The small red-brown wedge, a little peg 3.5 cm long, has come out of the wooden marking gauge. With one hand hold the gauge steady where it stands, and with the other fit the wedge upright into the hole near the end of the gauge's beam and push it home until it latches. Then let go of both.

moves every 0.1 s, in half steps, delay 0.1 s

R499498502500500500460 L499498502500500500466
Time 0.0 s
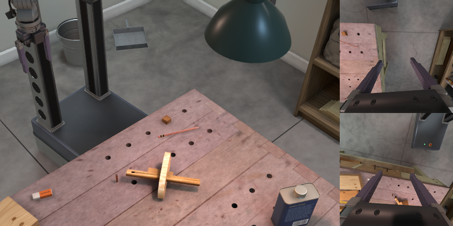C544 R401744552500600500566500575080e400681577 L591744612500600500566500575080e572681629

R512498495497502497460 L495498488497504497500
R529498487493504494460 L490498470492510492500
R546496476491508489460 L480496446487518488500
R559496467487510486465 L472494430483524485500
R569492461484512483500 L463492417480528482500
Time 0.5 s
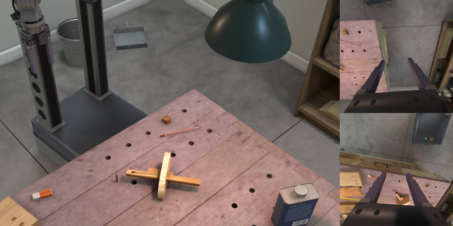C544 R410743548506600494570500572048e404681576 L587743603507599492574500567057e565681625

R575490457482512482500 L459488411478528481500
R576486453480512482500 L451484407478528483500
R574484450480512482500 L448482406475528485500
R570482449480514482500 L444480405475528487500
R569478449478514483500 L439478406476528489500
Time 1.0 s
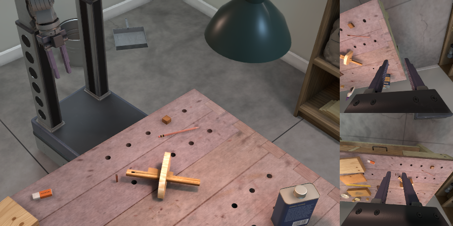C544 R428741535519595476577500563031e412681575 L575740579516594470588500547046e549681618

R566476450478512483500 L432476408476526491500
R564474450478512483500 L429472411476526491500
R558470448478514483500 L426470415476526491500
R558468448477514485500 L424470416475526493500
R554466449477512485500 L421468418474524495500
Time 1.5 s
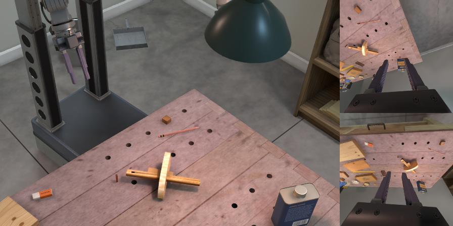C544 R446734520528584454585500553031e421681573 L555733554513583446597500523046e534681610

R552464450477512487500 L420466421476524495500
R550462450477514487500 L415466424476524497500
R547460451477514487500 L414464430476524497500
R543456452475512487500 L413464434477522500500
R540454453474512489500 L408462435477522500500
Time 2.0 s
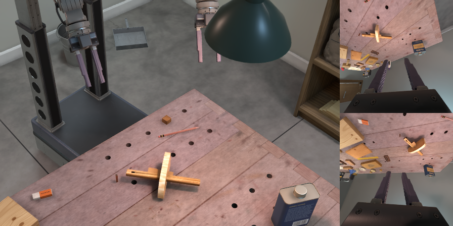C544 R457726508531571437590500544031e429681572 L535726537503571430600500505046e521681603

R537454456476512489500 L409460439477522500500
R535456458478512490500 L406460442477524500500
R529460464479510492500 L414462451479522502500
R522464473483508493500 L428468461482518503500
R515474485487506494500 L453476476489510503500
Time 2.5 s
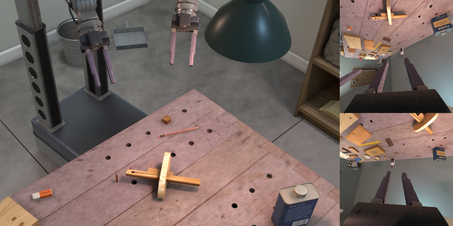C544 R464716498529556422594500535031e437681570 L513717522489558419599500486046e510681596

R506484493 L477486492
R502494501 L496494501498502499500
hold
hold
hold
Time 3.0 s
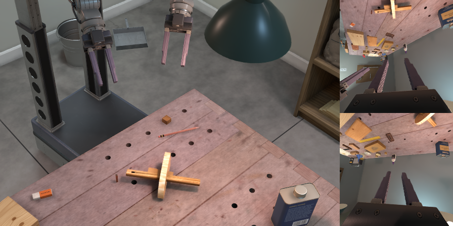C544 R465715497529554421594500534031e438681570 L511716521487556418599500484046e509681596

hold
R499496504 L501496504
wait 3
R501498502
R501502502 L501502502
R501508502e502512501 L501508502e500512500
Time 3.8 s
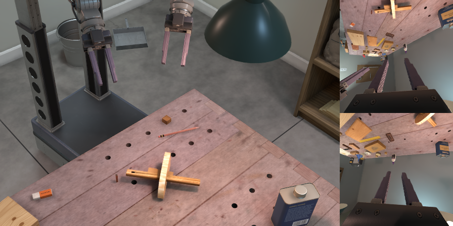C544 R465715497529554421594500534031e438681570 L511716521487556418599500484046e509681596

R499518502e502520501 L501516502e500520500
R499526502e500528500 L499524502e500528500
R499532502e500536500 L499532502e500536500
R501540502e502540501 L499540502e500540500
R501546502e502546499 L501546502e501546498
